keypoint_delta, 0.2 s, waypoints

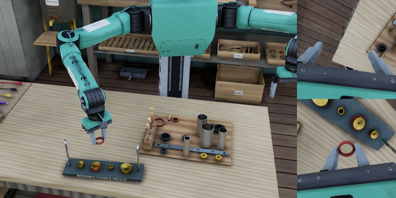R -211 1015 1114, 1 100 1, -80 1 -60, 38. L 566 875 1234, 0 100 0, -100 0 -8, 110. Camera 1923, 0 59 81, 100 1 0

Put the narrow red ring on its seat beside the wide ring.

R458521477490501494509500502 L500500500
